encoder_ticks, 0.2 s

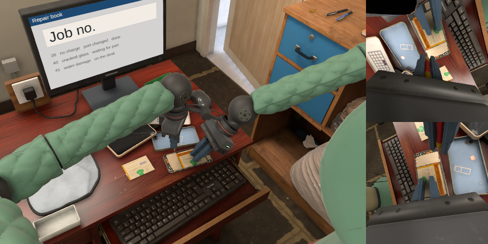R joints 87 62 -121 121 95 -23 -35, 606 -192 21, 13 66 -74, 98 -19 0, 13. L joints 68 16 -84 101 69 -93 125, 655 -145 63, -1 -1 -100, -66 75 0, 13. Torso joints 658. Base. Camera 95 211 824, 58 -40 -71, -53 -85 4
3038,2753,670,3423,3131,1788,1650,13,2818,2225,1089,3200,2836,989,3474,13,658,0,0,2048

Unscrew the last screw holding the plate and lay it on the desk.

3036,2749,666,3420,3123,1788,1658,13,2818,2225,1089,3199,2835,989,3473,0,658,0,0,2048
